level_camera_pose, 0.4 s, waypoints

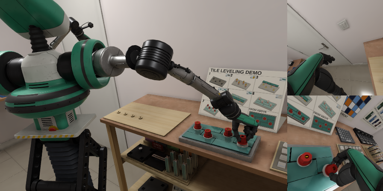R 354 491 718, 0 100 0, 99 0 16, 20, tips 15 28 124, 24 64 126, 6 62 124, -10 41 57, -21 41 52. L -379 118 1343, 0 100 0, -18 0 -98, 96, tips 15 12 123, 21 -106 124, 4 -106 125, -13 -107 122, -28 -104 102. Base. Camera 1412, -4 33 94, 99 13 0
R588623430500600500599500516020t500500500i500500500m500500500r500500500l500500500 L405529586500600500482500402096t500500500i500500500m500500500r500500500l500500500 B500500500

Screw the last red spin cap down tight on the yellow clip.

R589622431501600500582499442005t504512497i499491497m499496498r500502499
